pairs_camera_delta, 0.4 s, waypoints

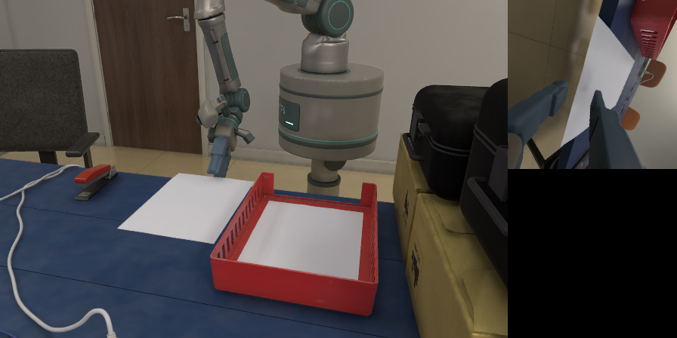R -108 5 1142, -20 85 -49, -15 -52 -84, 41. Camera 479, 0 -92 -40

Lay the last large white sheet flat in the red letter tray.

position x=-6 y=+13 z=-20 rotation rx=+0.1 ry=+0.0 rz=+0.0
